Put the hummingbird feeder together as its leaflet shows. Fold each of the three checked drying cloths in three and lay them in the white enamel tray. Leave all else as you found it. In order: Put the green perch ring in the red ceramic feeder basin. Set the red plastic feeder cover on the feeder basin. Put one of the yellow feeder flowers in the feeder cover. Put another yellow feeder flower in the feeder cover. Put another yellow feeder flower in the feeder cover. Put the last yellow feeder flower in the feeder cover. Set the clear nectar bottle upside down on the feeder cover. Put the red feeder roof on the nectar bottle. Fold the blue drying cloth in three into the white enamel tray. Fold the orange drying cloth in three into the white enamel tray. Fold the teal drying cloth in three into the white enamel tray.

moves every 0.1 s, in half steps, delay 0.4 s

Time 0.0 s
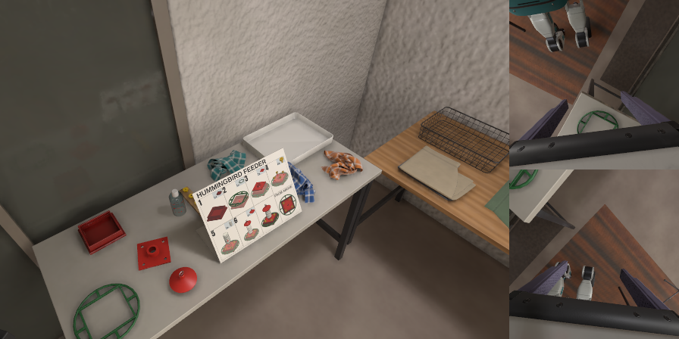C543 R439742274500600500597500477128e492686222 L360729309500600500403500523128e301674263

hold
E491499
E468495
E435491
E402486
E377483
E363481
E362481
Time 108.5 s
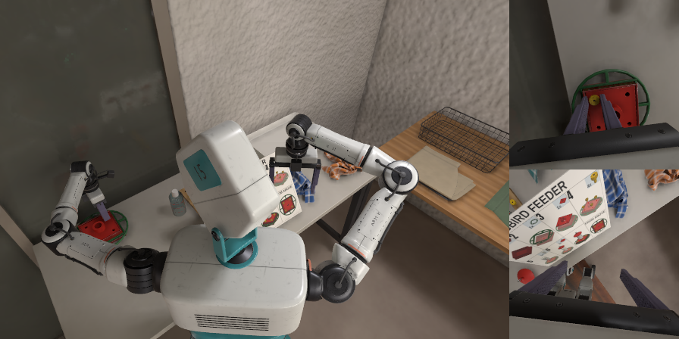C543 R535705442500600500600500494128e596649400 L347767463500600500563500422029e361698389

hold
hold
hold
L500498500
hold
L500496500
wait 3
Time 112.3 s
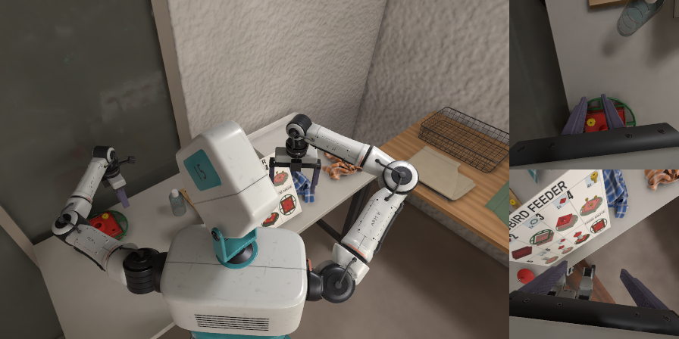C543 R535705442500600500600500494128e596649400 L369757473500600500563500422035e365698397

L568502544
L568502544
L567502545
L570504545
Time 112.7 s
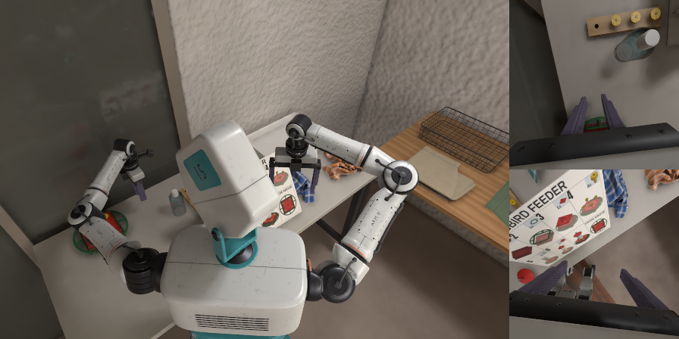C543 R535705442500600500600500494128e596649400 L385756482500600500563500422035e373699407

L568502544
L570504537
L573506527
L578510515
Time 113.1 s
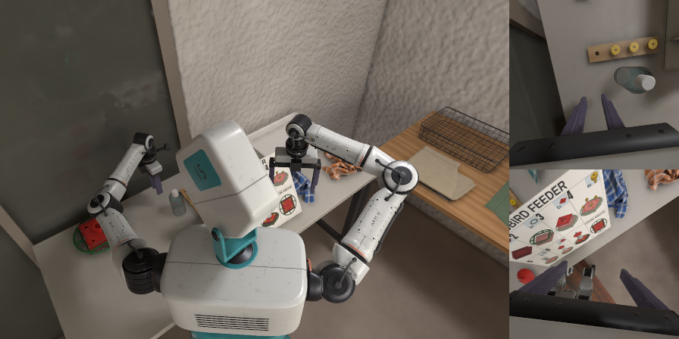C543 R535705442500600500600500494128e596649400 L400757491500600500563499422035e383699417

L579514502
L573522486
L561528475
L539532476
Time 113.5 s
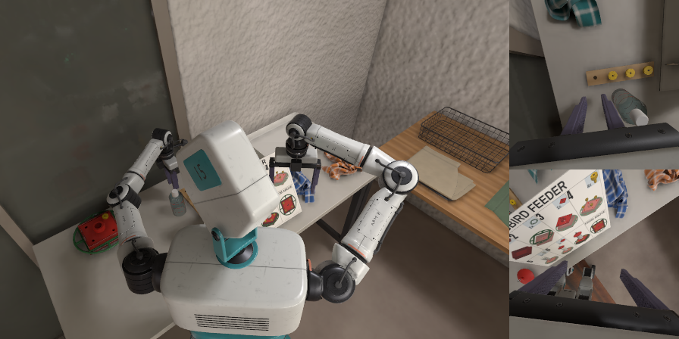C543 R535705442500600500600500494128e596649400 L416758498500600500563500422035e396698425

L519530485
L508518494
L504506498
hold
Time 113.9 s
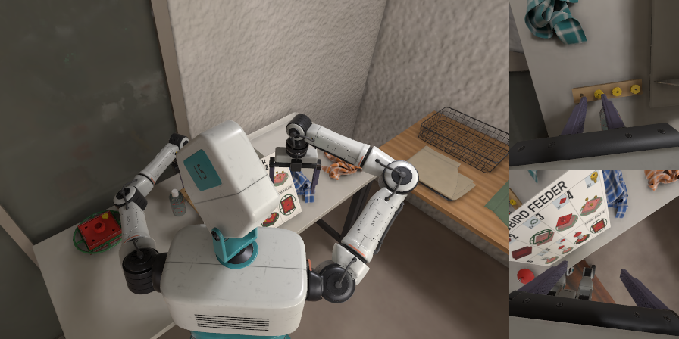C543 R535705442500600500600500494128e596649400 L431763495500600500563500422035e400702427

hold
hold
hold
hold
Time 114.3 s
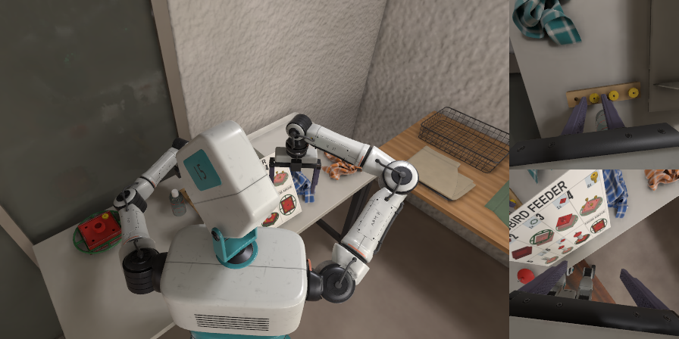C543 R535705442500600500600500494128e596649400 L432766493500600500563500422035e399704426

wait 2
L499506499
L499512499
L499516499
L500514500
L500510500
L501506501
L500504500
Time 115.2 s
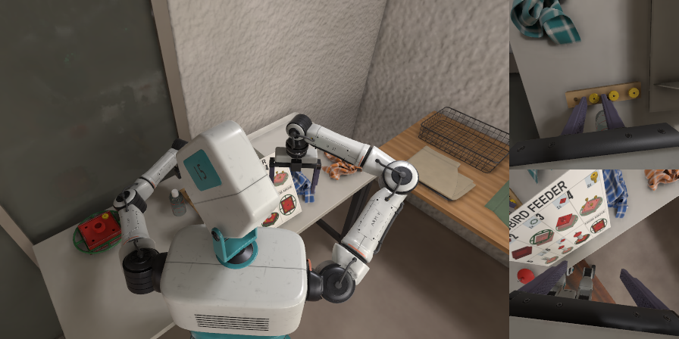C543 R535705442500600500600500494128e596649400 L432767493500600500563500422035e399705426

L500502500
hold
hold
L501500501500500500493
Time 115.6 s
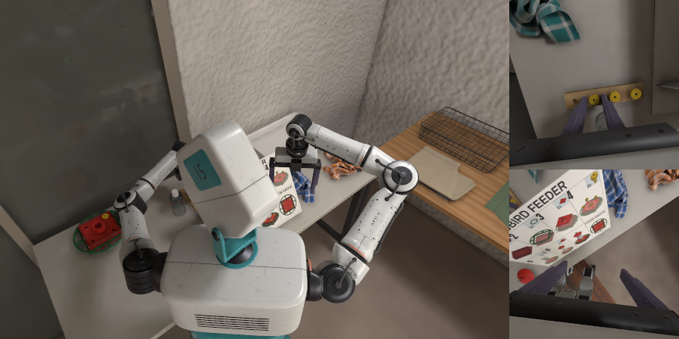C543 R535705442500600500600500494128e596649400 L432770493500600500563500422035e399706426

hold
L500500500
hold
hold
L500500500500500500493
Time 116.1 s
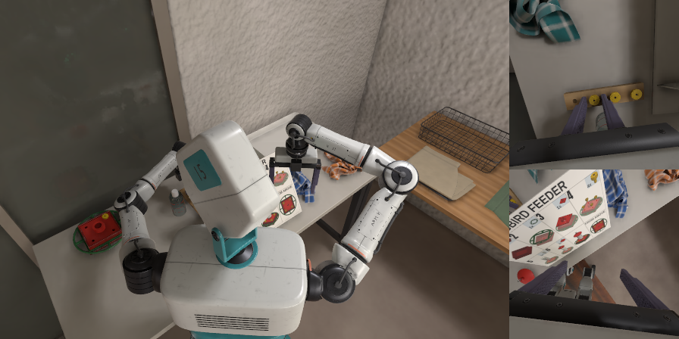C543 R535705442500600500600500494128e596649400 L432770493500600500563500422035e399706426

hold
L500500500500500500493
hold
L500500500500500500493
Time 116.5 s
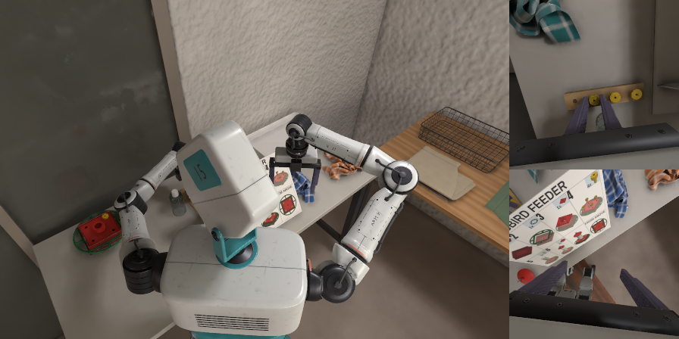C543 R535705442500600500600500494128e596649400 L432770493500600500563500422024e399706426

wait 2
L500496500
L500492500
L500486500
L500482500
L500478500
L497474503
L486464512
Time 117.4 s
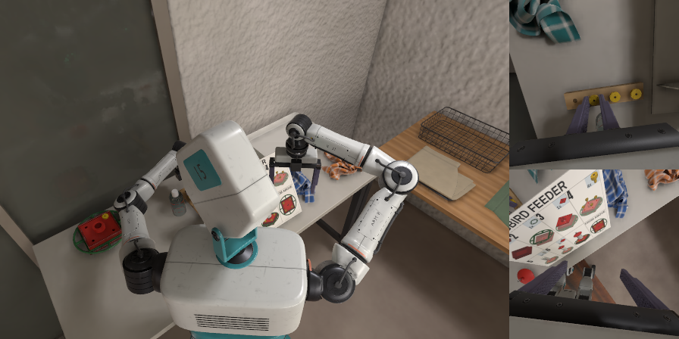C543 R535705442500600500600500494128e596649400 L432769493500600500563500422024e399706426

L471454522
L450462528
L433478526
L420488511
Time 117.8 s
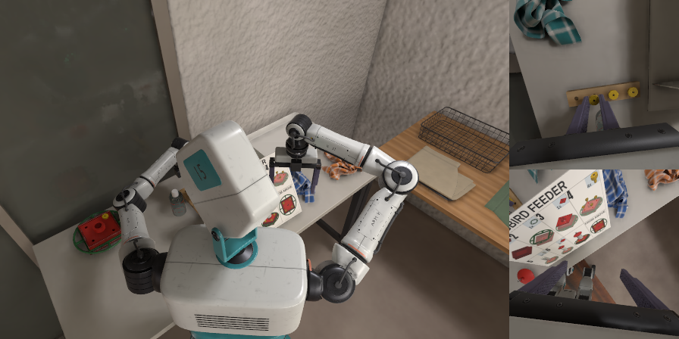C543 R535705442500600500600500494128e596649400 L432764494500600500563500422024e399704426

L415492492
L417494472
L422496458
L424498452
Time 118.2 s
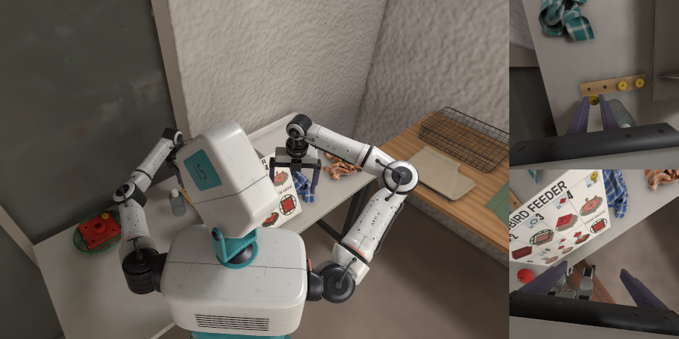C543 R535705442500600500600500494128e596649400 L422757499500600500563499422024e400698427

L426498451
L426498451
L426498451
L427498452
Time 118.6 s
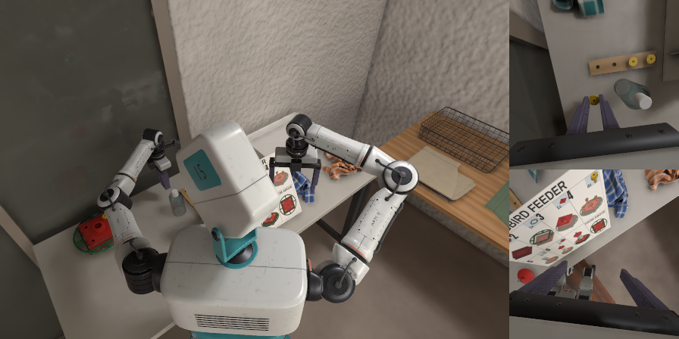C543 R535705442500600500600500494128e596649400 L404755494500600501563501422024e388698421

L427498452
L424498452
L424500452
L424502455
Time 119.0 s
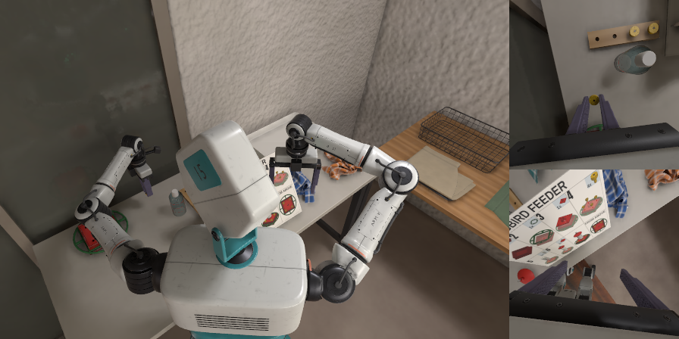C543 R535705442500600500600500494128e596649400 L387755484500600501563501422024e375698410

L423502457
L423502457
L423502454
L423502454
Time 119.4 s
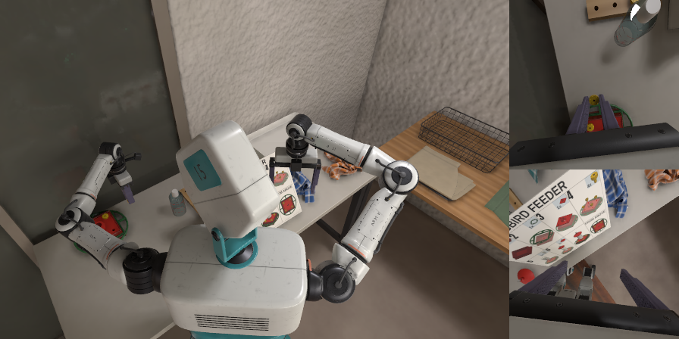C543 R535705442500600500600500494128e596649400 L371755473500600500563500422024e366697398

L423502457
L423502457
L426506456
L437522462
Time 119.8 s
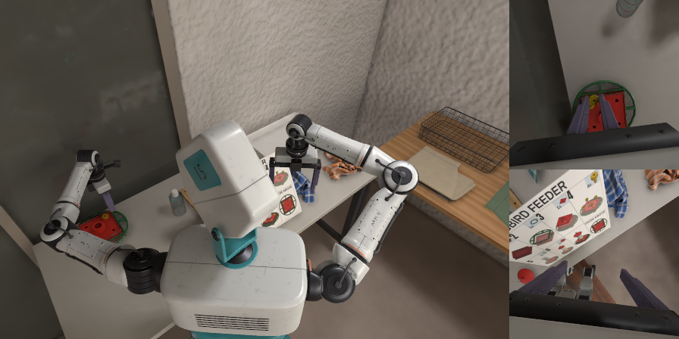C543 R535705442500600500600500494128e596649400 L354755463500600500563500422024e361695389

L453536471
L475532483
L494518495
hold
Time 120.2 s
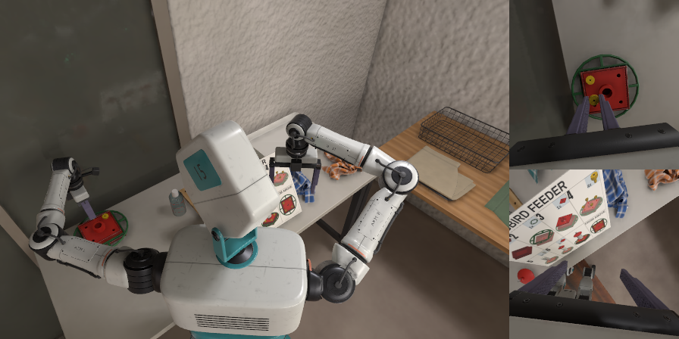C543 R535705442500600500600500494128e596649400 L337756454500600500563500422024e358693382

L501502501
hold
L500500500
hold
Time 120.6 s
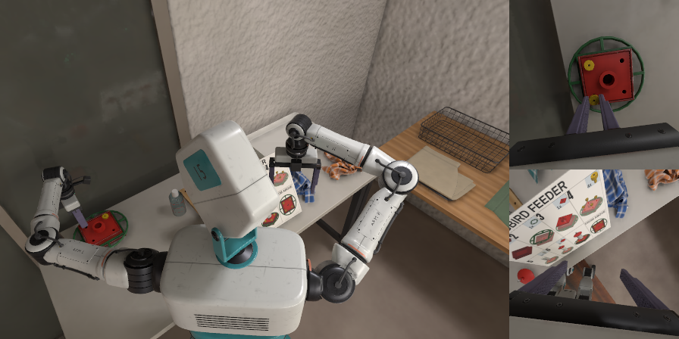C543 R535705442500600500600500494128e596649400 L331762450500600500563500422024e357694379

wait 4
L500504500
L500506500
L500506500
L500506500
L500506500
L500506500
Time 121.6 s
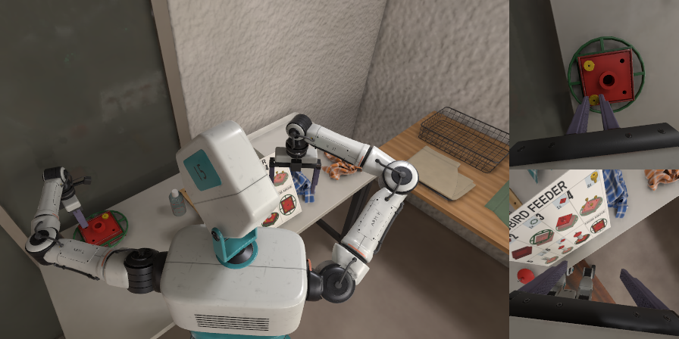C543 R535705442500600500600500494128e596649400 L331762450500600500563500422024e357694379

L500506500
L500508500
L500508500
L500506500
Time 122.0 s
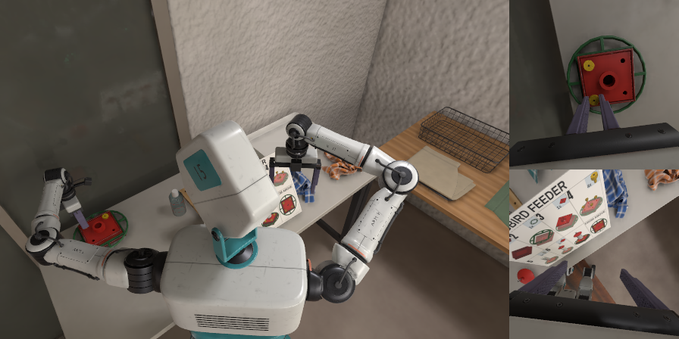C543 R535705442500600500600500494128e596649400 L331764450500600500563500422024e357694379

L500506500
L500506500
L500504500
hold
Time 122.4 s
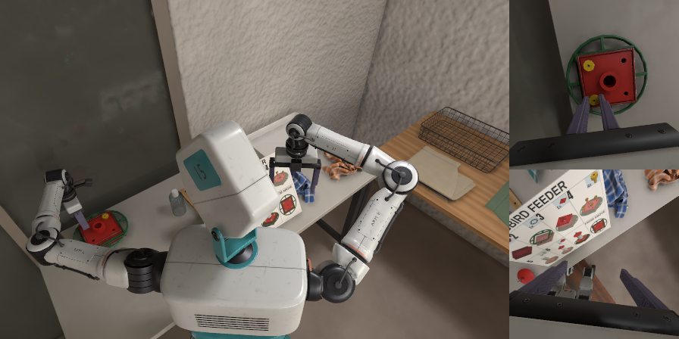C543 R535705442500600500600500494128e596649400 L331765450500600500563500422024e357694379

hold
L500502500
L500504500
L500506500
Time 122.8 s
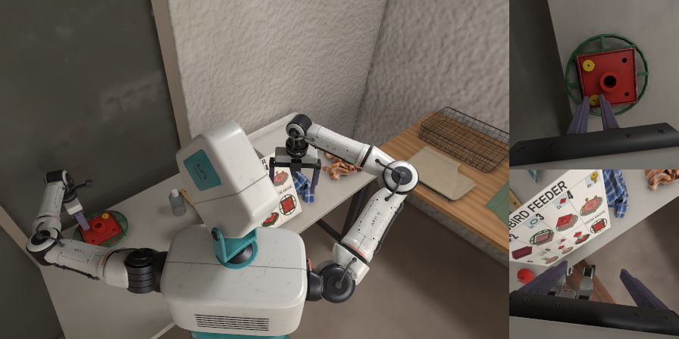C543 R535705442500600500600500494128e596649400 L331766450500600500563500422024e357695379

L500506500
L500508500
hold
L500510500
hold
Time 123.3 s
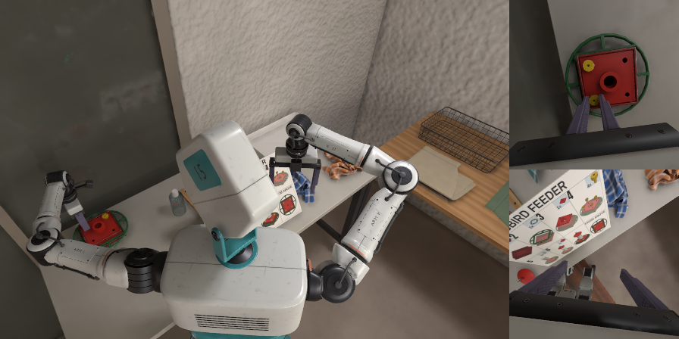C543 R535705442500600500600500494128e596649400 L331767450500600500563500422024e357695379

hold
L500506500499500499511
L500502500
hold
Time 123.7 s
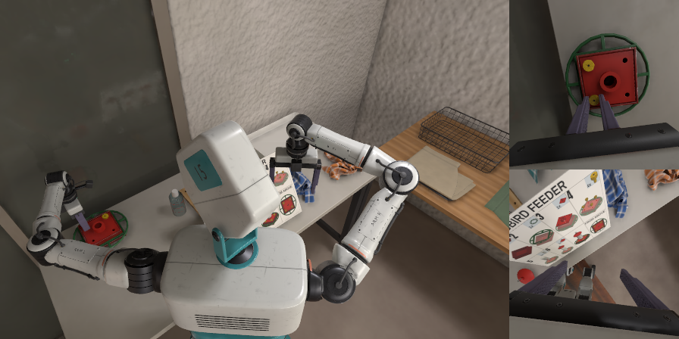C543 R535705442500600500600500494128e596649400 L331767450500600500563500423024e357695379

hold
hold
hold
hold
L500482500
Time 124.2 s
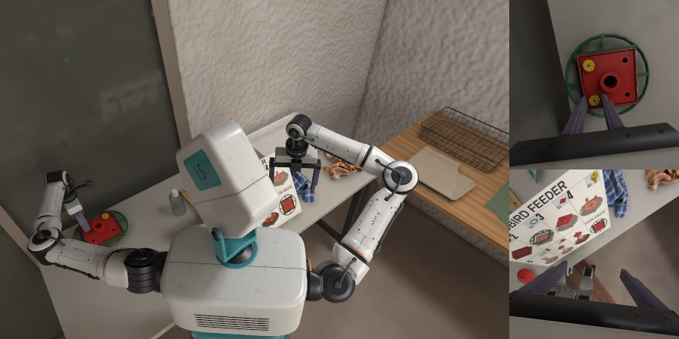C543 R535705442500600500600500494128e596649400 L331767450501600500563499423035e357695380

L503466503
L519460512
L539466522
L558478534
L568490541
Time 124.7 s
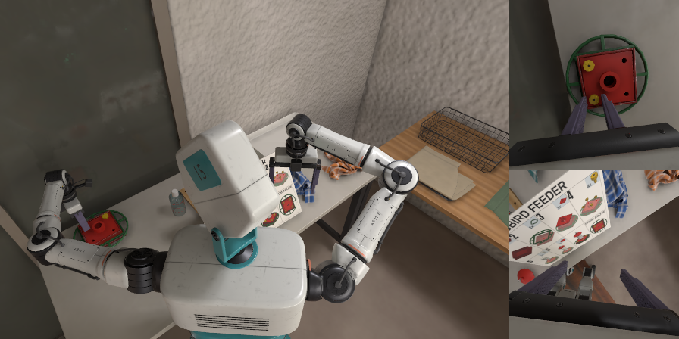C543 R535705442500600500600500494128e596649400 L331765450501600500563500423035e357695380

L574494544
L573494542
L571494541
L573494542
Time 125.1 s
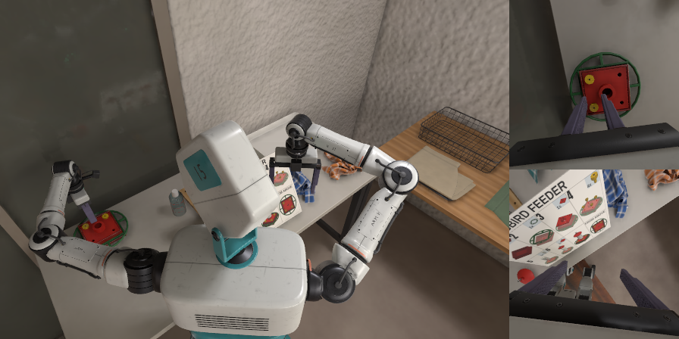C543 R535705442500600500600500494128e596649400 L341759456500600500563500422035e358694382

L571494544
L571494544
L573494542
L573496542
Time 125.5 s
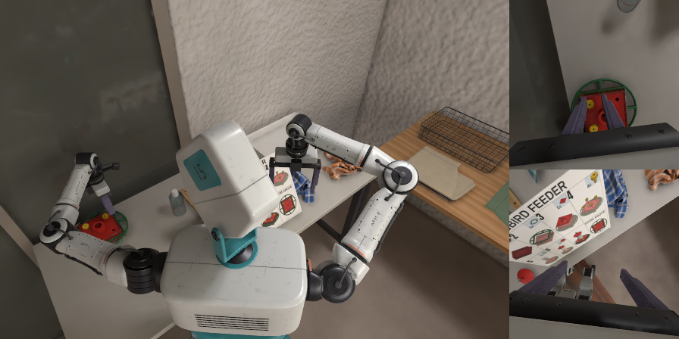C543 R535705442500600500600500494128e596649400 L357757465500600500563499423035e361696389

L571500544
L571502546
L571502546
L571502546
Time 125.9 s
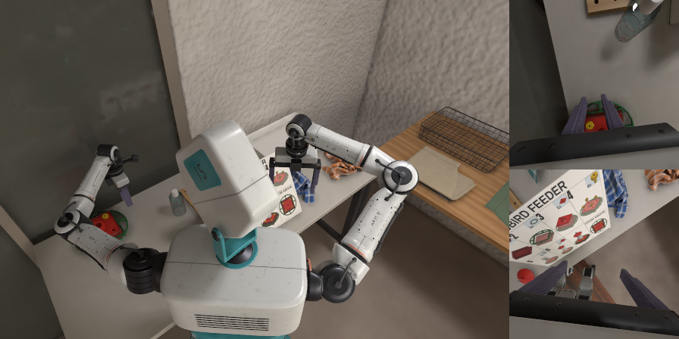C543 R535705442500600500600500494128e596649400 L373756474500600500563499423035e366698399

L570502545
L570502545
L570502545
L570504545
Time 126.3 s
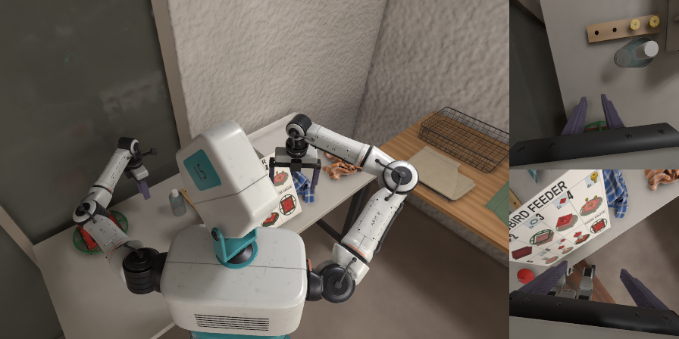C543 R535705442500600500600500494128e596649400 L388756484501600499563499422035e375699409

L571504532
L574504514
L575506493
L575508474
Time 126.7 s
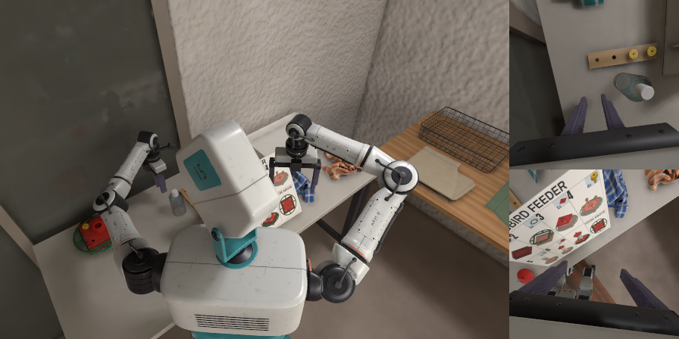C543 R535705442500600500600500494128e596649400 L404757494501600499563499423035e387699420

L575510466
L575510466
L572518463
L563528460
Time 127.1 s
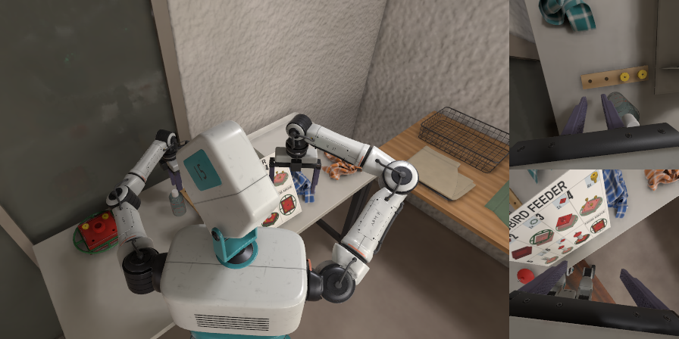C543 R535705442500600500600500494128e596649400 L420758495500600500563500423035e395700425

L540530471
L519528485
L508518494
hold
